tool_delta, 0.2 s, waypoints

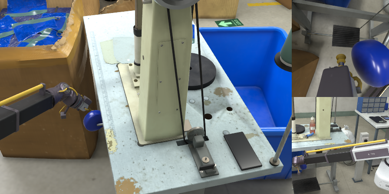R -237 1136 1099, 63 77 9, 45 -27 -85, 40. Camera 1690, 0 69 73, 100 0 0

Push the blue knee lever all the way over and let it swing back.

R489521502500500499500
